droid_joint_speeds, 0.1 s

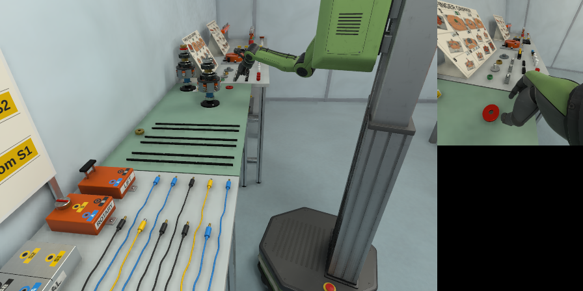R joints 22 33 78 -68 85, 606 -489 866, 46 7 -89, 18 -98 2, 23, tips 15 20 124, 15 73 125, 6 44 74, -10 41 66. Torso joints 706. Base. Camera 16 907 1303, 40 -76 -51, -90 -44 -4

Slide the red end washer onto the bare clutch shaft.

[0.01, -0.01, -0.02, 0.01, -0.01, 0.76, 0.000, 0.000, 0.000, 0.000, 0.000, 0.000, 0.000, 0.000, 0.000, 0.000, 0.000, 0.000, 0.000, 0.000, 0.000, 0.00]
